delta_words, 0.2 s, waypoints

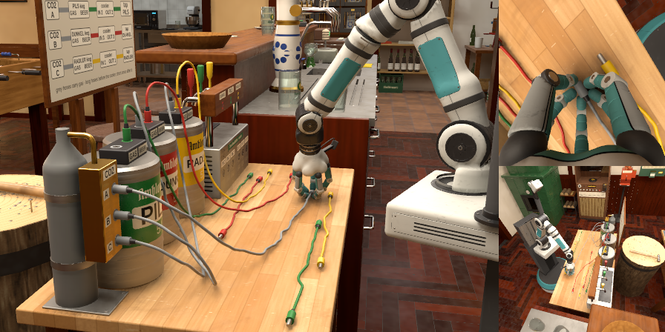R 182 530 1617, 9 94 34, -23 35 -91, 25, tips 0 -24 147, 17 -6 145, 12 15 145, -12 15 145, -16 -5 145. Base. Camera 547, 0 27 96, 100 0 0

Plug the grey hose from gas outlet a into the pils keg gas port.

R up 2 near 4 tipaway 23 tipright 6 close 1t500504498i501499500m500502501r501501500l499499500 B500500500
